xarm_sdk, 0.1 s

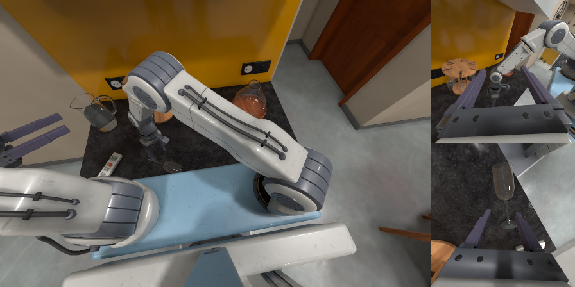R 565 209 911, -15 6 -99, -74 66 15, 55. L 492 324 1293, 60 -79 -16, -72 -61 32, 80. Camera 222 -10 1611, 45 -7 -89, -16 -99 0
right.set_servo_cartesian([565.0, 209.3, 911.0, 171.4, -3.0, -131.4])
right.set_gripper_position(584)
left.set_servo_cartesian([492.2, 324.5, 1293.5, 116.4, -69.2, 12.2])
left.set_gripper_position(850)

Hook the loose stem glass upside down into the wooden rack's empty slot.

right.set_servo_cartesian([556.3, 226.3, 908.8, 177.3, 1.2, -122.7])
left.set_servo_cartesian([492.0, 324.2, 1293.7, 116.5, -69.2, 12.2])
